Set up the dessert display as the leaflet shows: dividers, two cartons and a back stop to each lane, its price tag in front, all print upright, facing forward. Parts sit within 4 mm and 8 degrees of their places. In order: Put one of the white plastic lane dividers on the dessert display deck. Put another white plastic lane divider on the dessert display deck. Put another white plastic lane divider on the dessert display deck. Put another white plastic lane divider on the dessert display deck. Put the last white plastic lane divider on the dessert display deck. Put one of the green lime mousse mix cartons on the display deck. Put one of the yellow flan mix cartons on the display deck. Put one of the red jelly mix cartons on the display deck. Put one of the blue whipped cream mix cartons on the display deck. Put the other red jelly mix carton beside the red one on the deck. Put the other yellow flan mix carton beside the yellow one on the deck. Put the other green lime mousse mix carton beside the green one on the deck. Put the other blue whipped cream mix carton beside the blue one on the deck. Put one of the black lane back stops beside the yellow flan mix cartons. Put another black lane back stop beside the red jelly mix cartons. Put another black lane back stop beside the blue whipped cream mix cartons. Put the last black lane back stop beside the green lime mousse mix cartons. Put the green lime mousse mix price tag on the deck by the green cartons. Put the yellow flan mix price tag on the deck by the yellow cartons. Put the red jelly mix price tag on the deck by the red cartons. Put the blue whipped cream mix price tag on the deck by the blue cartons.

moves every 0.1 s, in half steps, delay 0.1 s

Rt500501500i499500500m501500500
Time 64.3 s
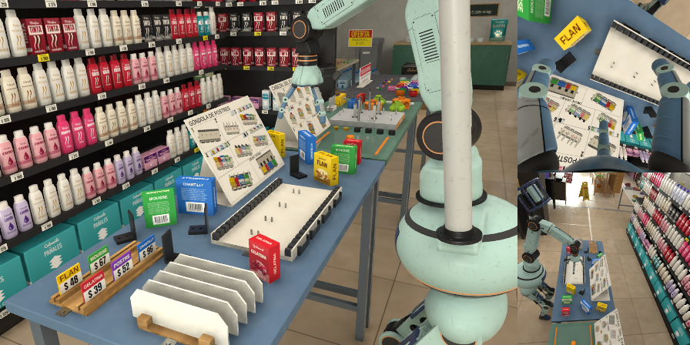C521 R535577578500600499447499415142t500418647i571541647m429541647e593485522

R497496492500504500500t500512500i490494500m510494500
R489492479500510500500
R479498451500520500500t500510499i491495499m509495499
R464512421500532500500t500507499i491495499m509495499
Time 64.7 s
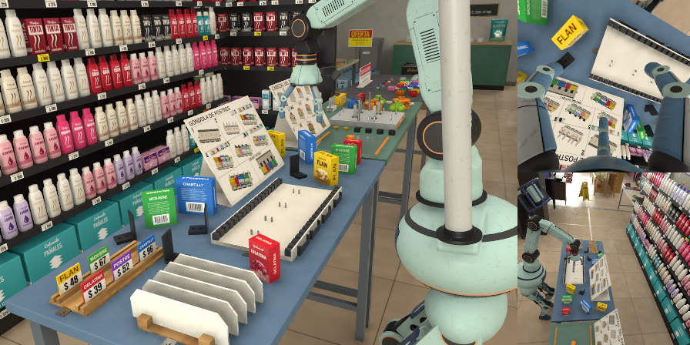C521 R533577573500600500440499420124t500430647i560535647m440535647e594484520

R454524403500540500500t500506500i490495500m510495500
R450530392500544500500t500506500i490494500m510494500
R450534388499548502500t500506500i489494500m511494500
R450534388499548502500t500507500i490494500m510494500
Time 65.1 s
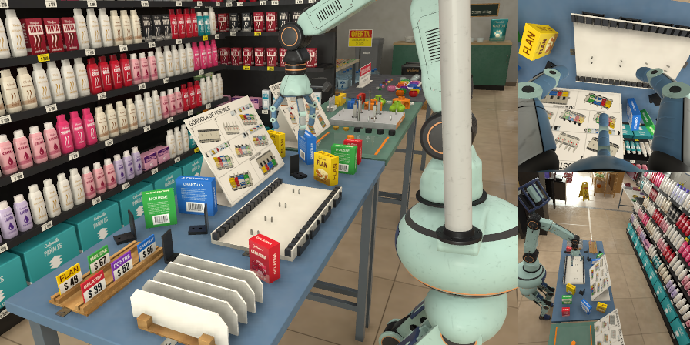C521 R522583551500600501418500443100t500438646i548528647m452528647e593484517

R450534388497548501500t500508500i490494500m510494500
R448534387497548501500t500508500i490494500m510494500
R450534388497546501500t500509500i490494500m510494500
R448534387497546503500t500509500i490494500m510494500
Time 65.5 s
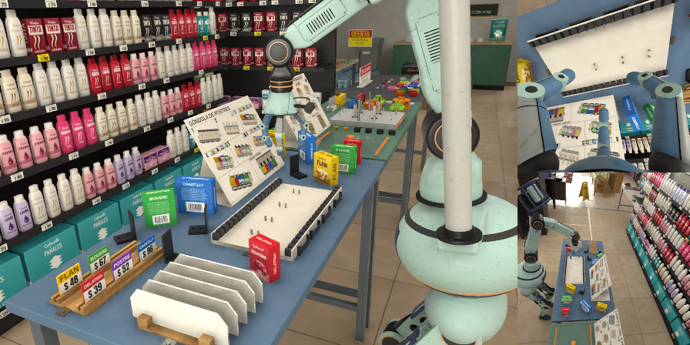C521 R513589530501600501404501471078t500447646i538522647m462522647e588485515

R449534390497546503500t500511500i490494500m510494500
R449534390499546502500t500512500i489494500m510494500
R450534388499548502500t500512500i489494500m511494500
R448536387497548501500t500512500i490494500m510494500
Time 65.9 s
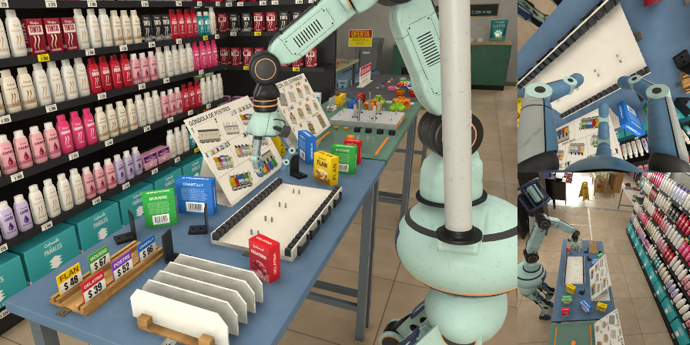C521 R502596506500600501400500506051t500460647i526515647m474515647e577489511

R448536387497548501500t500512500i495497500m505497500
R450534388497546501500t500512500i497498500m504498500
R450534388497546503500t500502499i495497498m505497498
R448534387497548501500t500509496i485491493m515491493
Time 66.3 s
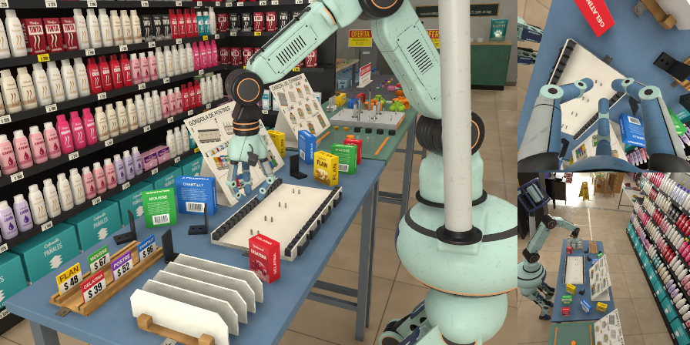C521 R489605479500600500410500544028t500475646i518510647m482510647e560498500

R449536390499548502500t500504499i495497498m504497498
R449536390499548502500t500513496i489493494m512493494
R451534395497544501500t500500503i508505504m492505504
R456534405497540501500t500501500i500500501m501500500
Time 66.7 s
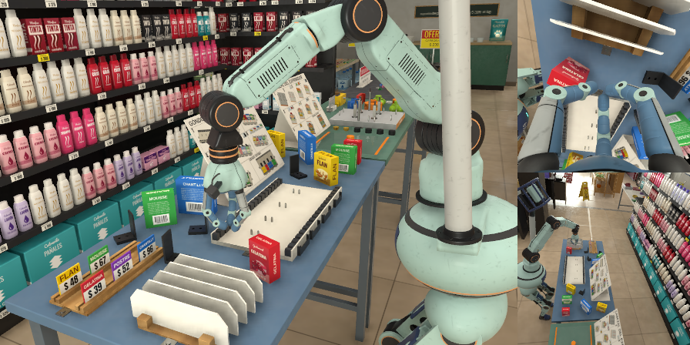C521 R479611458501600501428500570007t500484643i508504642m492504642e551507490

R466534427499532502500t500495503i510506504m490506504
R479532455499520502500
R487522478499510502500
R494510493
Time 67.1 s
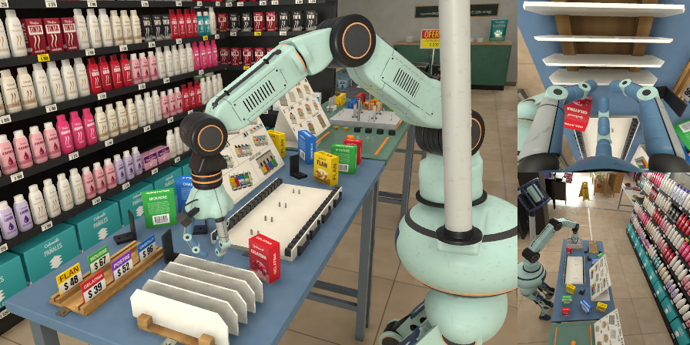C521 R473618445501600501444500583023t500480646i517509646m484509646e543519480

hold
hold
R500502500
R503518503
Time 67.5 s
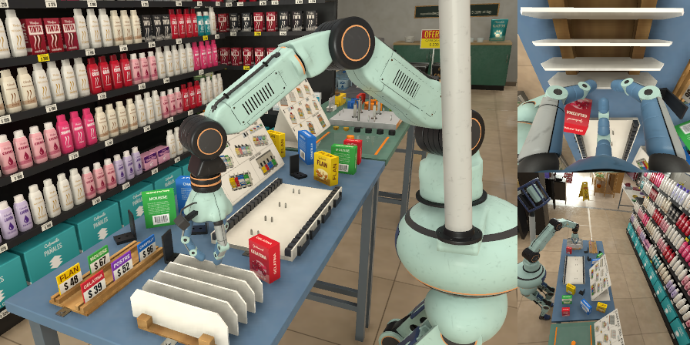C521 R472618444500600500444500583026t500479647i518510646m482510646e542520480

R505536504
R503546503500498500500
R502544501t500505500i497498501m503498501
R500526500
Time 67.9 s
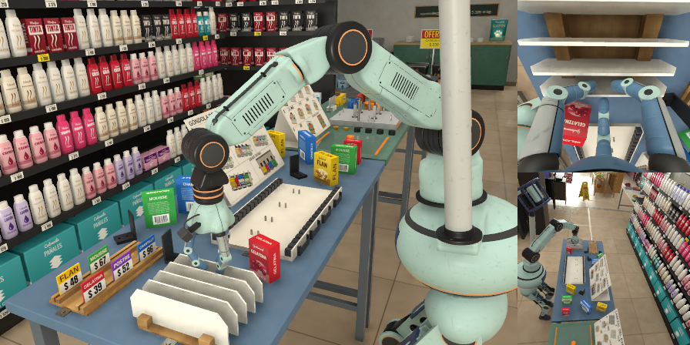C521 R473627445500600500444500583025t500480647i518510646m482510646e540523479

Rt500505500i496498500m504498500
Rt500505500i495497500m505497500
R500500500t500505500i495497500m505497500
Rt500505500i495497500m505497500
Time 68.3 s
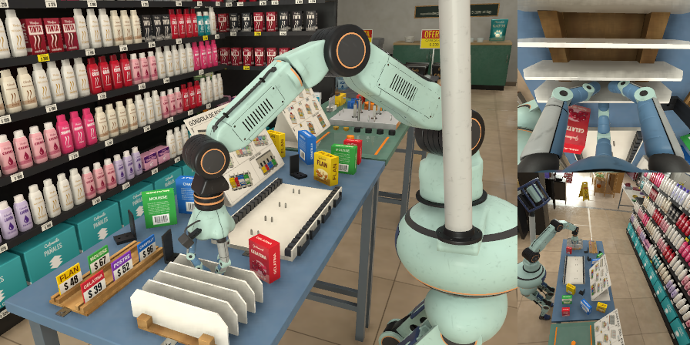C521 R473628445500600500444500583014t500486647i514508647m487508647e540523479

Rt500505500i495497500m505497500
Rt500505500i495497500m501499500
Rt500506499i494497499
Rt500502499i497499499m504498498
